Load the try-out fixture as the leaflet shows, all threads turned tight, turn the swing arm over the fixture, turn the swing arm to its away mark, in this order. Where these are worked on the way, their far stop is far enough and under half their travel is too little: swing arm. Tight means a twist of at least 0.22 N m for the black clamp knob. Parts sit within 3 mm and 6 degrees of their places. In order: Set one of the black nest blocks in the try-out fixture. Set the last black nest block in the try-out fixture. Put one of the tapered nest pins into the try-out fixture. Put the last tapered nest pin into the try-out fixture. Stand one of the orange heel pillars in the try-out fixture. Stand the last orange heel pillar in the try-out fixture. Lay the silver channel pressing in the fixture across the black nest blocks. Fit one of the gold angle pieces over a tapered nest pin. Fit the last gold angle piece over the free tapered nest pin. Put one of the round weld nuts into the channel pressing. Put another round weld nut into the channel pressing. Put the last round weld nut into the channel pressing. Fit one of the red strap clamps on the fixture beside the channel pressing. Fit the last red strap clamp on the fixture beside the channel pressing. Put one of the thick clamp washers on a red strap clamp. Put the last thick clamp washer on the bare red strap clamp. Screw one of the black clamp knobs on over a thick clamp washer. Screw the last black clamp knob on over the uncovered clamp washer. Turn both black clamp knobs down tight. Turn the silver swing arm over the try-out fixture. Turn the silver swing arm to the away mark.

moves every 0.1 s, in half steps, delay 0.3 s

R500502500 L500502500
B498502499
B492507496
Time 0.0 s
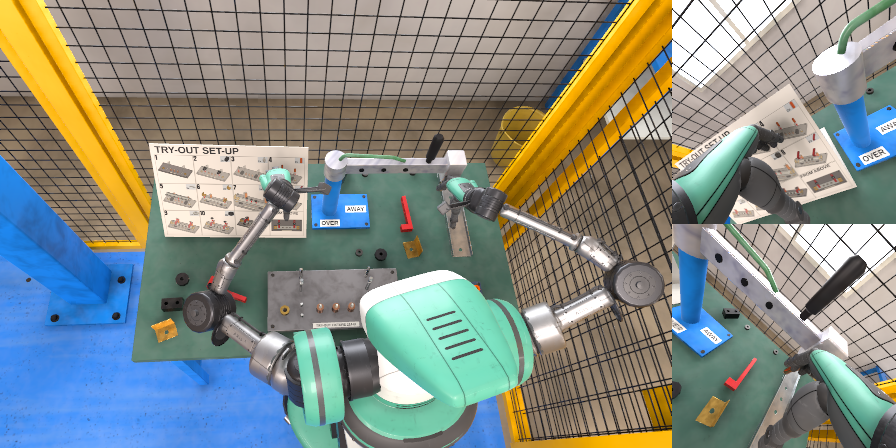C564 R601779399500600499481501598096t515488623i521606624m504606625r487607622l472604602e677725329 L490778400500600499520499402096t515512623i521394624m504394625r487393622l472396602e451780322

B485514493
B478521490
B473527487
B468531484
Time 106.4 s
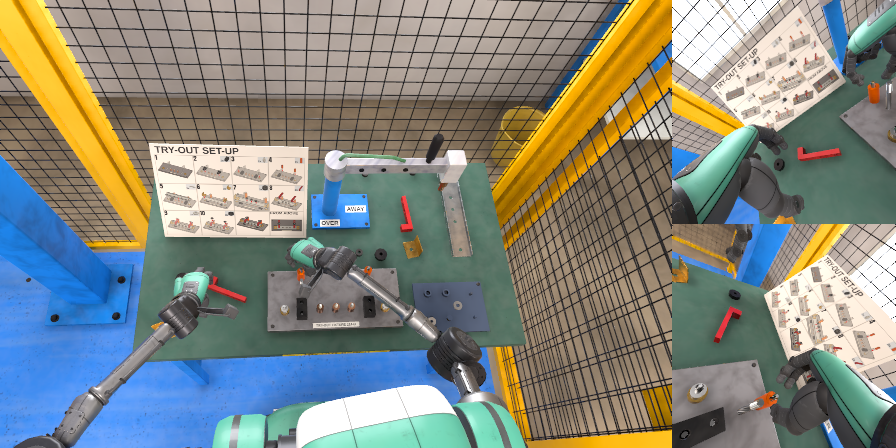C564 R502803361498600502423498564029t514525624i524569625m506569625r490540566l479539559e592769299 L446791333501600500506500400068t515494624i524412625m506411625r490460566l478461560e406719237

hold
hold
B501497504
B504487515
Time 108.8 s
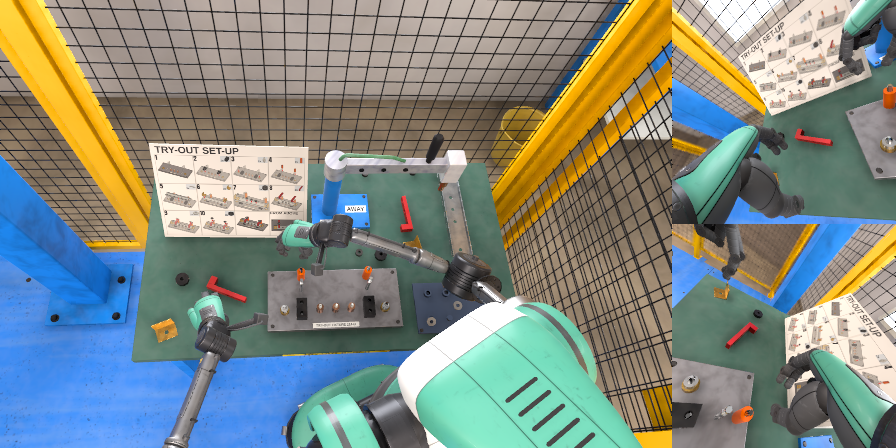C564 R497796367498600500405498531029t514525624i524569625m506569625r490540566l479539559e603767345 L456791320501600500543500410068t515494624i524412625m506411625r490460566l478461560e454719216

R620516546507494498500t500484500i500516500m500516500
R620516546507492498500t500482500i500517500m500517500
R616518545507492498500t500487500i500513500m500513500
R614520544507494498500
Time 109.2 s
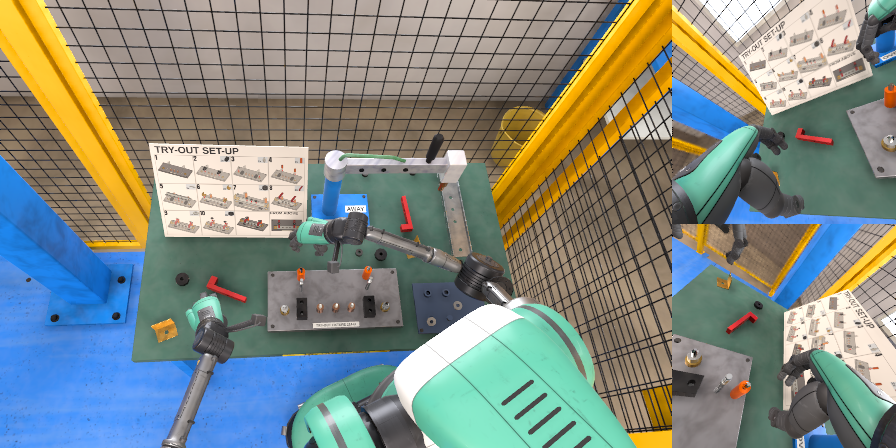C564 R510797372498600504404497528045t515517624i524577625m506577625r490540566l479539559e613768346 L455791320501600500543500410068t515494624i524412625m506411625r490460566l478461560e454719216

R611522544506496499500
R613524545506498502500
R616526545505498504500
R616528541503498505500
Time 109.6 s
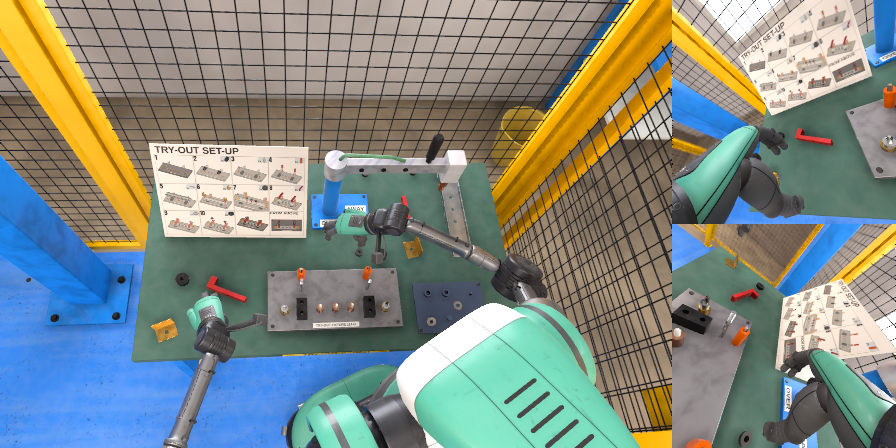C564 R535801383499600509403497523075t515502624i524592625m506592625r490540566l479539559e635768345 L455791320501600500543500410068t515494624i524412625m506411625r490460566l478461560e454719216

R616530535503496505500
R617530531503494505500
R618530526502494507500
R618530523502492507500
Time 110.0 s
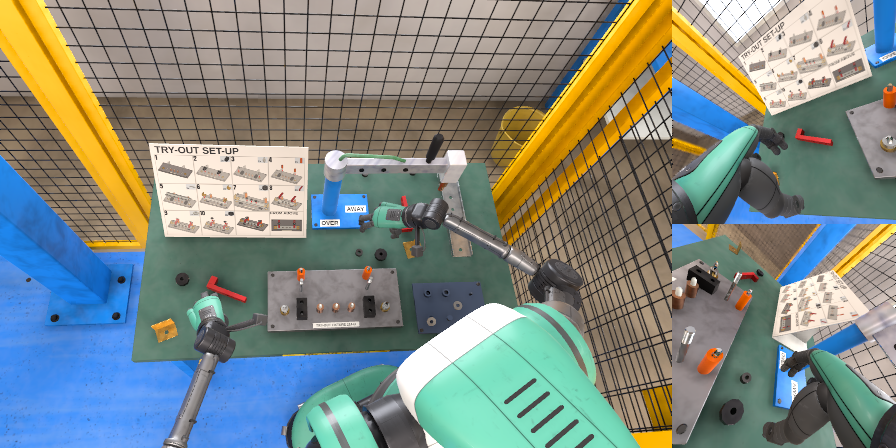C564 R560807392494599513403492521076t515502624i524592625m506592625r490540566l479539559e656762340 L456791320501600500543500410068t515494624i524412625m506411625r490460566l478461560e454719216

R616528525502490507500
R609526527502488504500
R600522530502488501500
R591518530502488501500
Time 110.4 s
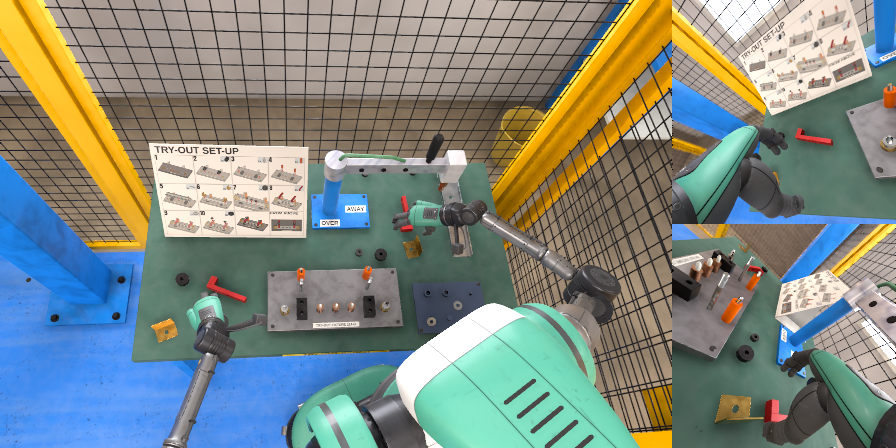C564 R588813399487598514402485515076t515502624i524592625m506592625r490540566l479539559e674751332 L455791320501600500543500410068t515494624i524412625m506411625r490460566l478461560e454719216

R580514534501488498500
R569510538502490494500
R559504545502490491500
R551502552502488488500
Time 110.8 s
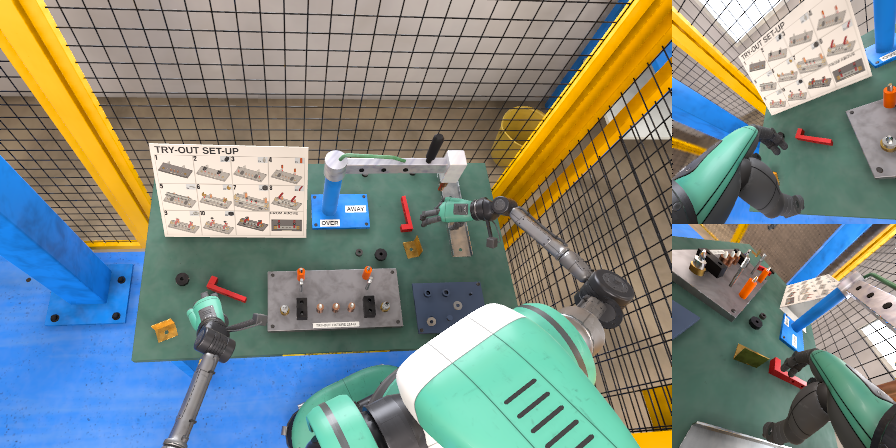C564 R608817406484598515402483506076t515502624i524592625m506592625r490540566l479539559e676751330 L455791320501600500543500410068t515494624i524412625m506411625r490460566l478461560e454719216

R542500563501488486500
R535502567504488483500
R521514553503492484500
R510526532502496491500
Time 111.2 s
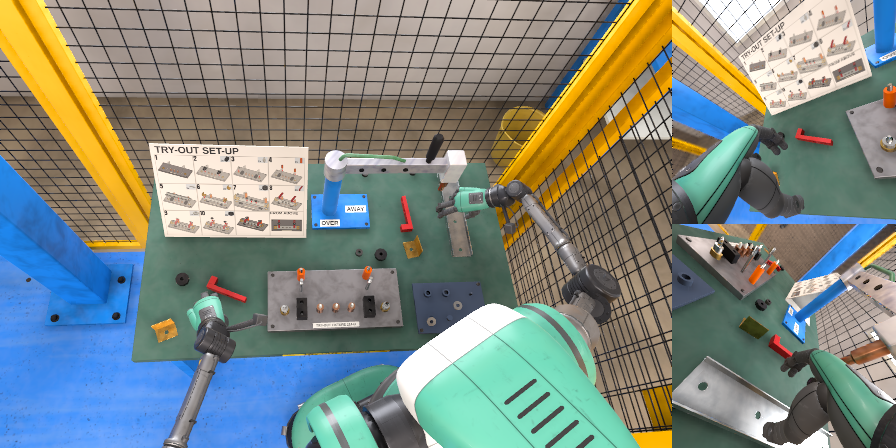C564 R618817416489598516401489498076t515502624i524592625m506592625r490540566l479539559e672753334 L455791320501600500543500410068t515494624i524412625m506411625r490460566l478461560e454719216

R504522514502498494500
R502512504
hold
hold
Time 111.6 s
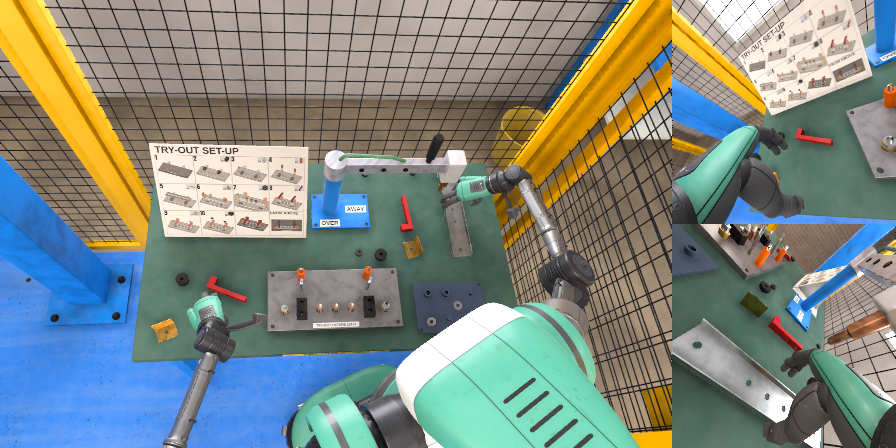C564 R623820427496598517400497492076t515502624i524592625m506592625r490540566l479539559e660755343 L455791320501600500543500410068t515494624i524412625m506411625r490460566l478461560e454719216

hold
R494520501500498500500
R490538500t500501500i500498500m500499500
R493536499
R497526500
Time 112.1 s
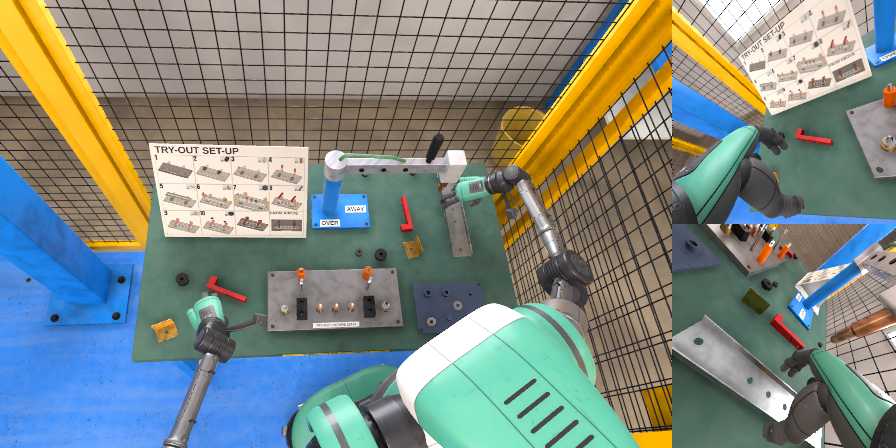C564 R623821427497598518400499492076t515502624i524592625m506592625r490540566l479539559e659755344 L455791320501600500543500410068t515494624i524412625m506411625r490460566l478461560e454719216

hold
R500506500
hold
Rt500505500i500496500m500497500
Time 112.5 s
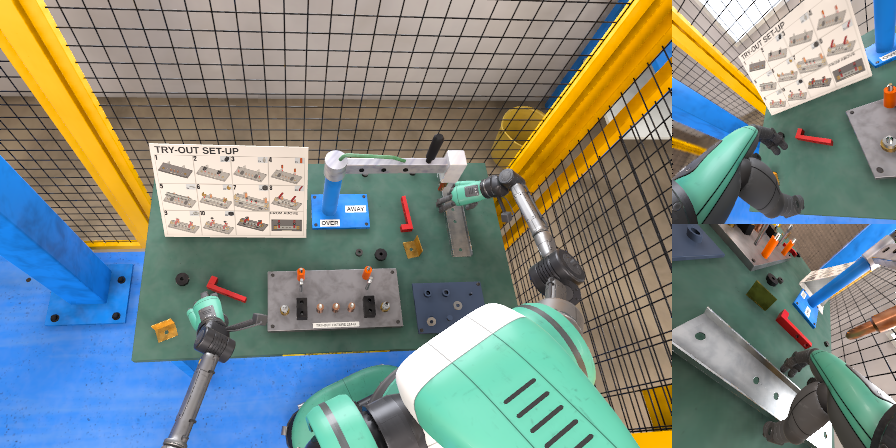C564 R621827427497598518400499491074t515503624i524591625m506591625r490540566l479539559e655758345 L455791320501600500543500410068t515494624i524412625m506411625r490460566l478461560e454719216

Rt500511500i500490500m500492500
Rt500513500i500488500m500488500
Rt500506500i500494500m500489500
Rt500500501i499500500m500499500
Rt501513500i499494500m500496499r500501499l500500499
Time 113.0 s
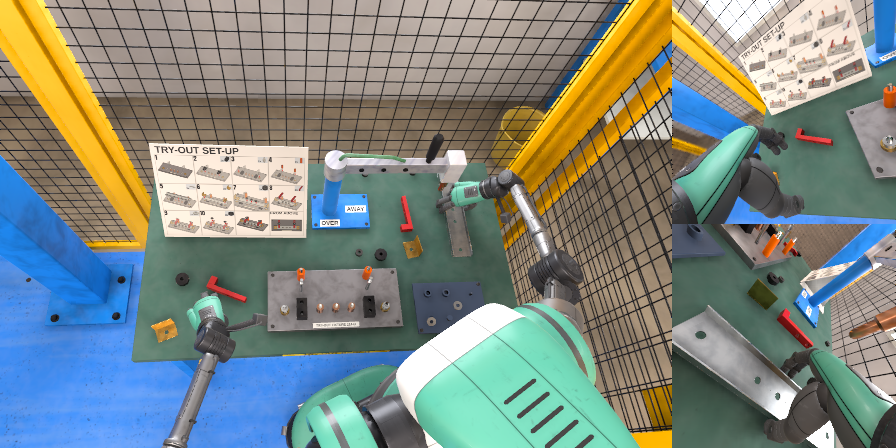C564 R621828427497598518400499491061t515509624i524584625m506586625r490540566l479539559e655758345 L455791320501600500543500410068t515494624i524412625m506411625r490460566l478461560e454719216

Rt501526497i499488499m500490498r500500497l500500497
Rt502536492i499482498m500484496
Rr500500497l501501497
Ri498481497m500483496r500500497l501501498
Rl501501498
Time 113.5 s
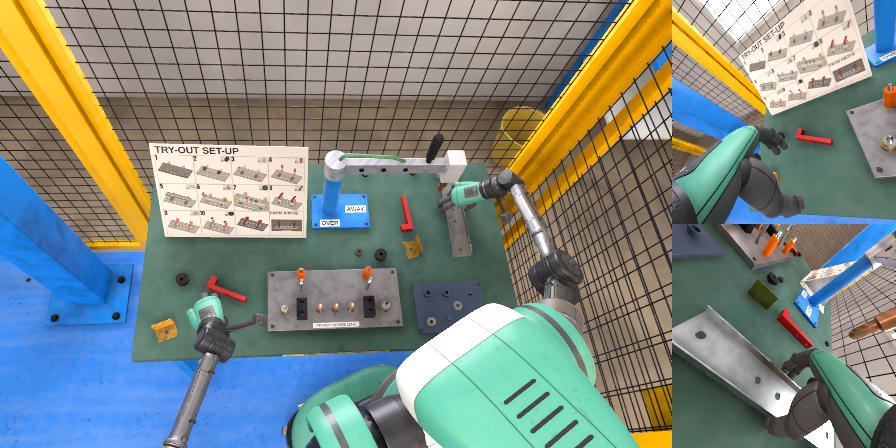C564 R621827427497598518400499491057t515510625i524583625m506583625r490540565l479539558e655758345 L455791320501600500543500410068t515494624i524412625m506411625r490460566l478461560e454719216

Rm499483496r500500497l500500498
hold
R500498500t502533493i499482498m499484496r500500497l500500498
R499478492502498501500
R494456479500494503500t502531494i499483498m500485497r499501498l500501498e547480477
R488452457502488504500t502530494i499484498m500486497e562474468
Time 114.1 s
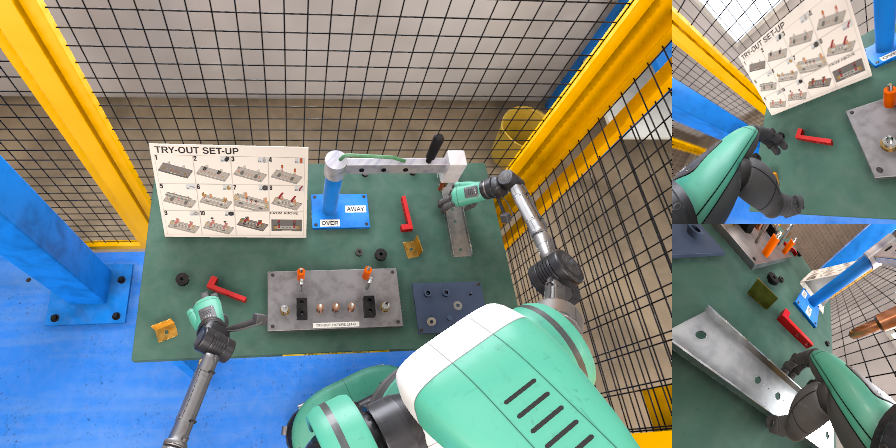C564 R621828427497598518400499491056t515511624i524582625m506582625r491540559l479540554e655758345 L455791320501600500543500410068t515494624i524412625m506411625r490460566l478461560e454719216

R483460435503484505500
R478468420505480507500t502529495r500501499l500501499
R470472411505476507500
R457472398504470508500t502528495i498485498m499487497r500502499
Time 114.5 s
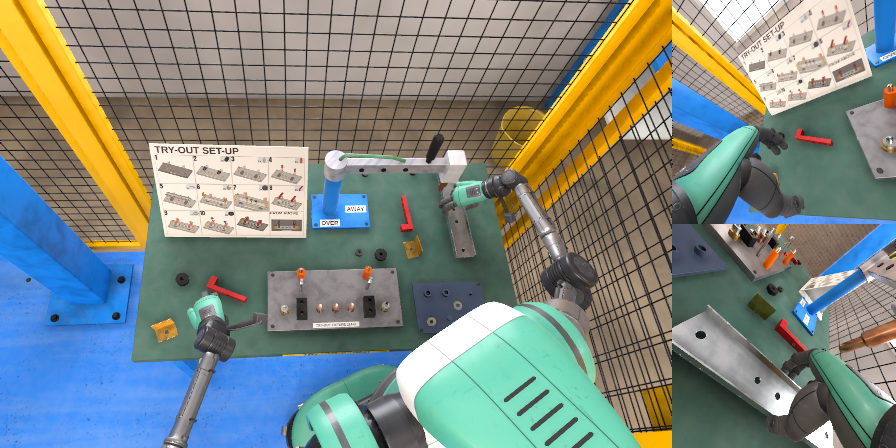C564 R620821422495598518401497487056t515511624i524582625m506582625r490541557l479541552e663755341 L455791320501600500543500410068t515494624i524412625m506411625r490460566l478461560e454719216

R445470391502464510500
R428468395504458508500t502529494
R414466406505454507500t502531494i499484498m500486497e504486501
R401466425505448504500t501532494i499483498m500485497e479522516
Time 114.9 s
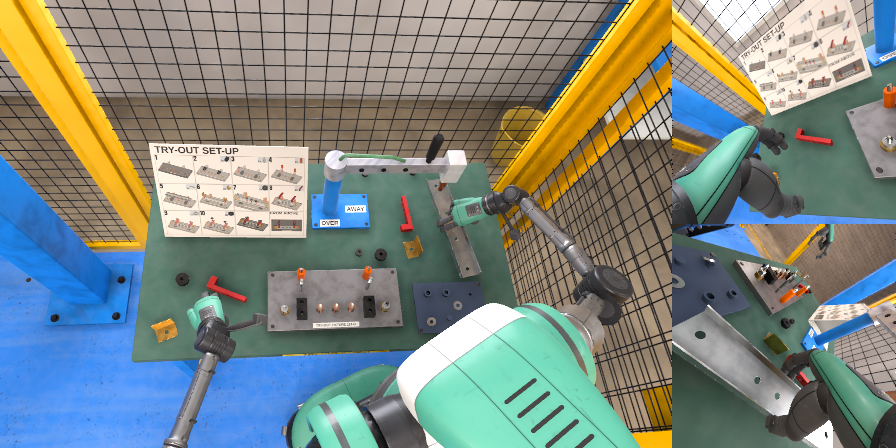C564 R612815399486597520406493466056t515511624i524582625m506582625r490542556l478542551e679745329 L456791320501600500543500410068t515494624i524412625m506411625r490460566l478461560e454719216

R390464442503444503500t501533493e451554532
R383462451503440500500e425566547
R381462452504436495500m499485496e405560559
R384464447503438493500
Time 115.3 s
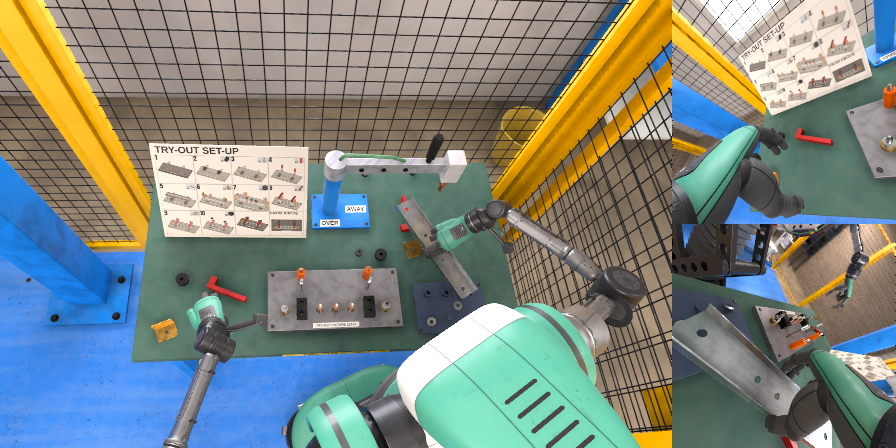C564 R596809381477596517421492439056t516511624i524582625m506582625r490543556l478542551e678745330 L455790320501600500543500410068t515494624i524412625m506411625r490460566l478461560e454719216

R387466439502442491500t501532494
R389470430502450491500
R390476426501456493500
R391484424501462493500
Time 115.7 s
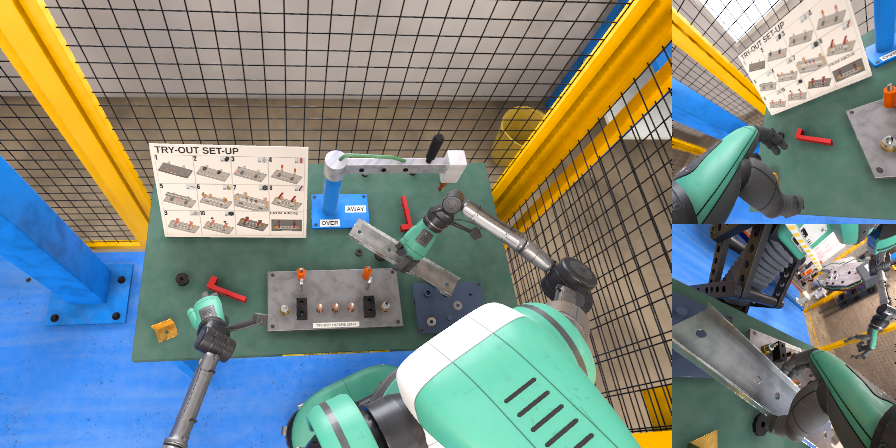C564 R571801369474596509457497410056t515511624i524582625m506582626r490543556l478542551e659759341 L455791320501600500543500410068t515494624i524412625m506411625r490460566l478461560e454719216

R394494424502468494500t502531494i499484498m500486497
R403512429501472496500
R418530436501478496500
R447548457501486498500
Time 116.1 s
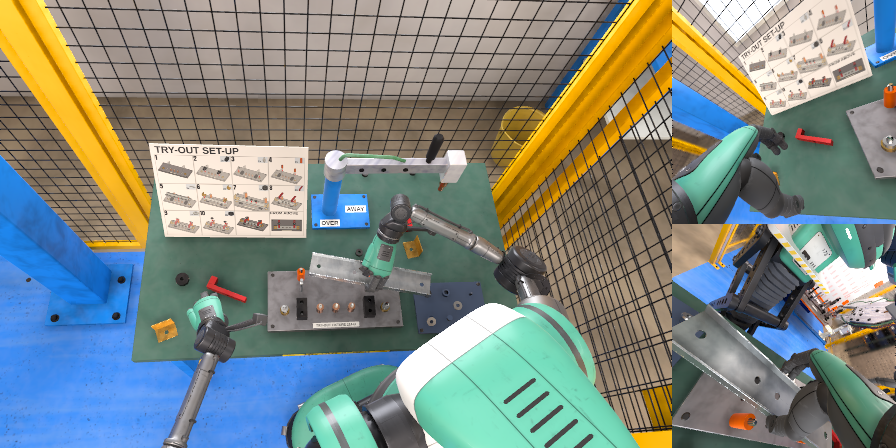C564 R548796353479598502491500400056t515511625i524582625m506582625r490543556l478542551e633764349 L455791320501600500543500410068t515494624i524412625m506411625r490460566l478461560e454719216

R475556480
R495538493
R501514498
R503502500500500500500
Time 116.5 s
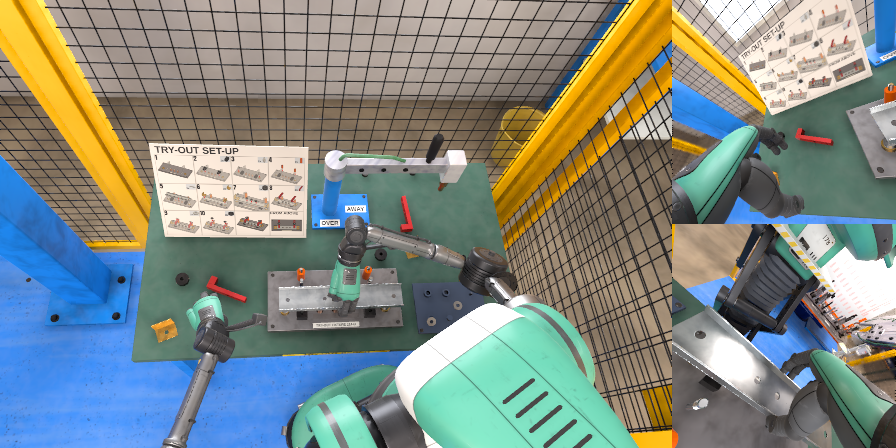C564 R530802340483599501509502400056t515511625i525582625m507582626r490543556l478542551e613766348 L455791320501600500543500410068t515494624i524412625m506411625r490460566l478461560e454719216

hold
hold
R498502499500500503500
R498506499502502504500
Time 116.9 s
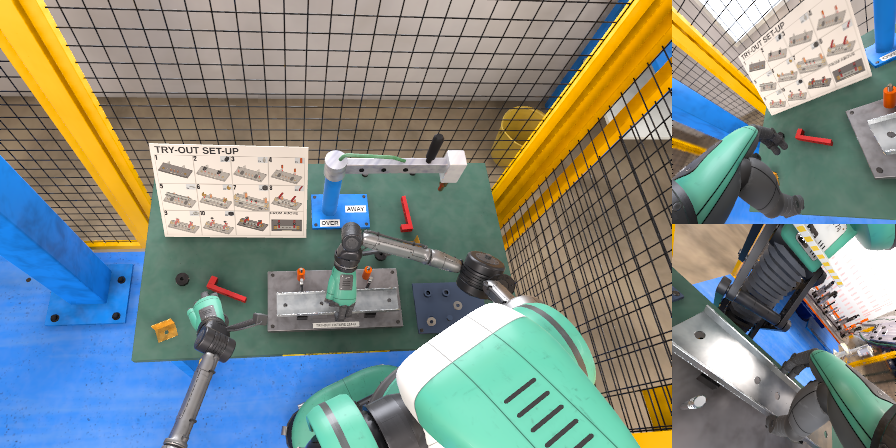C564 R530808339483599500509502400056t515511625i525582625m507582626r490543556l478542551e613768346 L455791320501600500543500410068t515494624i524412625m506411625r490460566l478461560e454719216

R501508498
R501506498502500501500
R500506500t503530494i498485498m499487497
R500508500
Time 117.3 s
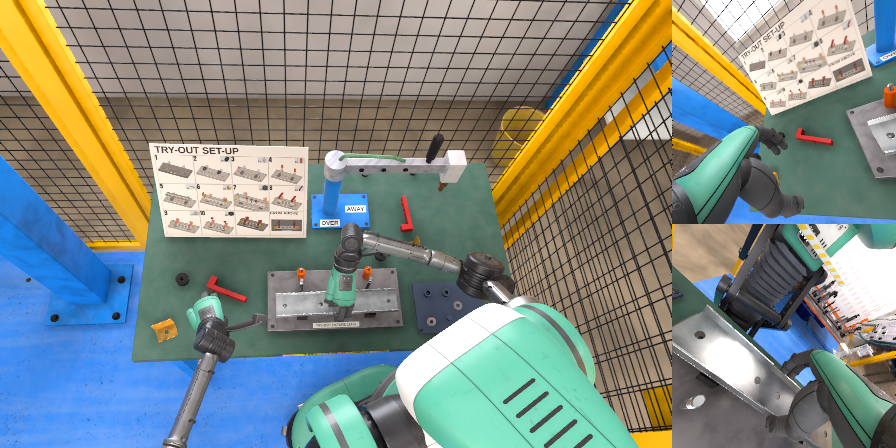C564 R529809339482598501508502400056t515511625i525582625m507582626r490543556l478542551e613768346 L455791320501600500543500410068t515494624i524412625m506411625r490460566l478461560e454719216

hold
hold
R501498498
hold
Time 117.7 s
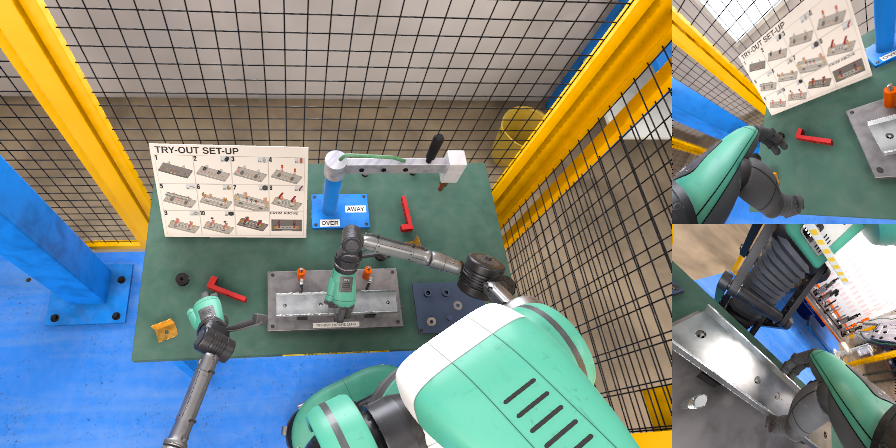C564 R529811339481598501508503400056t515511625i524582625m506582626r490543556l478542551e613769346 L455791320501600500543500410068t515494624i524412625m506411625r490460566l478461560e454719216

R500500500
hold
R500500500
R501508498
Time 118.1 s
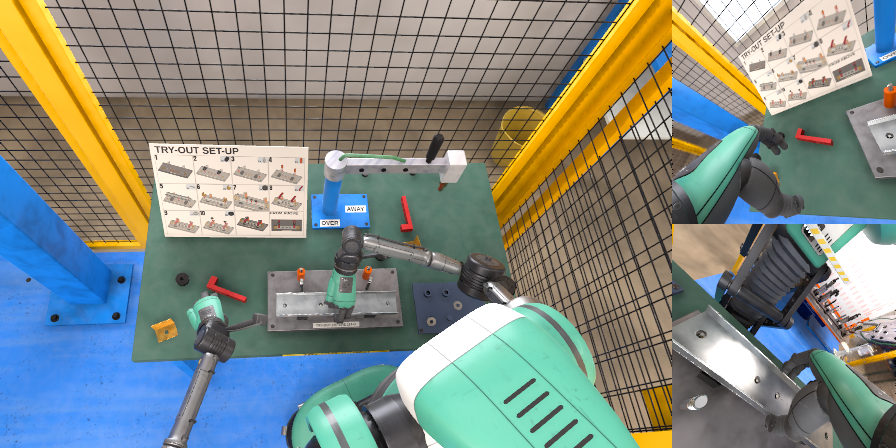C564 R529811339481598501508503400056t516511625i524582625m506582626r490543556l478542551e614769346 L455791320501600500543500410068t515494624i524412625m506411625r490460566l478461560e454719216

R501518498
R501516498
R500514500t501523497i499488499m500489498
Rt500508500i500496500m500496500
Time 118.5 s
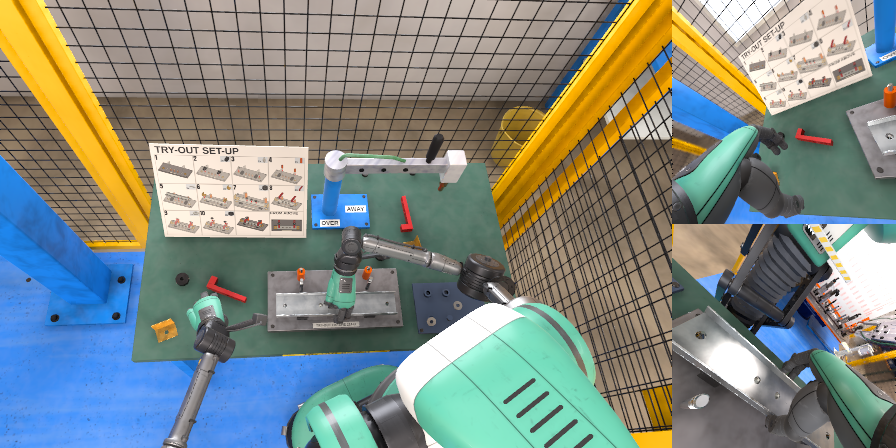C564 R529813339481598501508503400056t516511625i524582625m506582626r490543556l478542551e614769345 L455791320501600500543500410068t515494624i524412625m506411625r490460566l478461560e454719216

Rt500499500i500501500m500501500
Rt500499500i500502500m500502500
Rt500499500i500502500m500502500
Rt500499500i500502500m500502500
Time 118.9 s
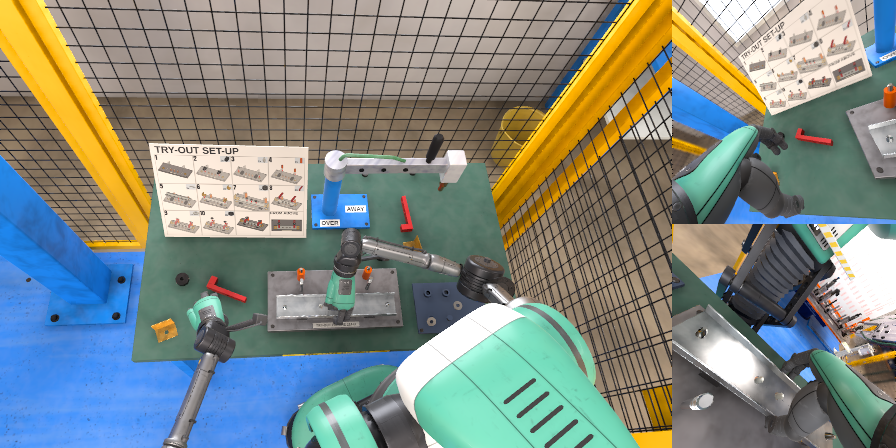C564 R529815339481598501508503400058t516510625i524582626m506583626r490543556l478542551e613770345 L455791320501600500543500410068t515494624i524412625m506411625r490460566l478461560e454719216

Rt500494500i500505500m500505500r500499501l500499501
Rt500495500i500505500r500497503
Rt500497500i500503500r500498506l501498505
Rr500499504l500499503
Rt500501500r500500503l501499506
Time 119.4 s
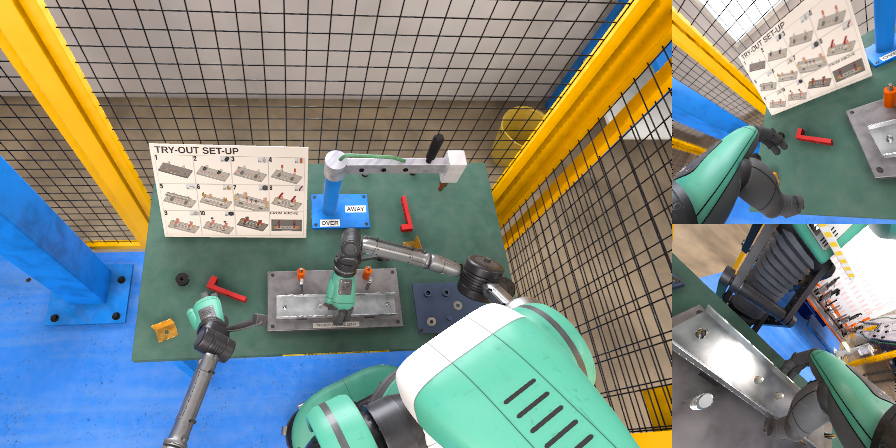C564 R529815339481598501508503400069t516504625i524588626m506588626r490541557l478541551e613770345 L455791320501600500543500410068t515494624i524412625m506411625r490460566l478461560e454719216

Rr500500502
Rr500500502l501499504
Rr500500502l500500502
Rr500500502l500500501
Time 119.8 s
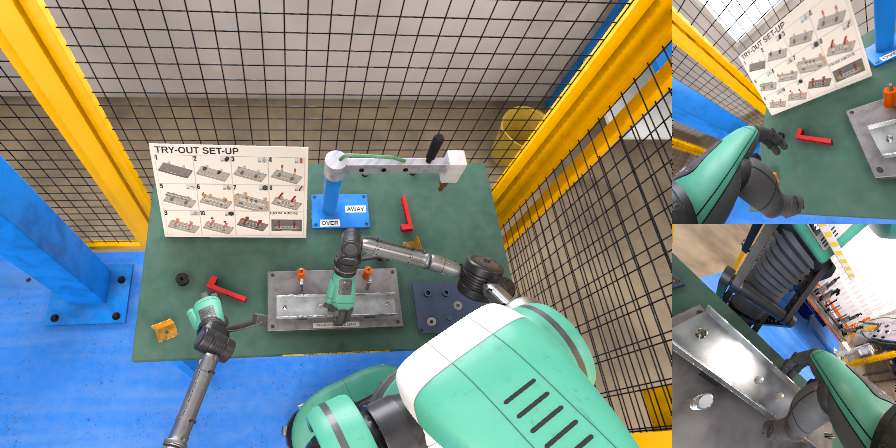C564 R529815339481598501508503400070t515504625i524589626m506589626r490540562l479540557e613770345 L455791320501600500543500410068t515494624i524412625m506411625r490460566l478461560e454719216

R500498500t500499500i499502500m500502500r500500502 L492506501t500497500i500504500m500503500
R502474501500502500500r500500502 L451526506t500492500i500510500m500508500
R508450506500508500500 L408550515500502500500t500488500i500513500m500512500
R525444520498528499500 L385558517t500489500i500512500m500512500
R546450535497548497500e572488512 L382558518t500490500i500512500m500512500
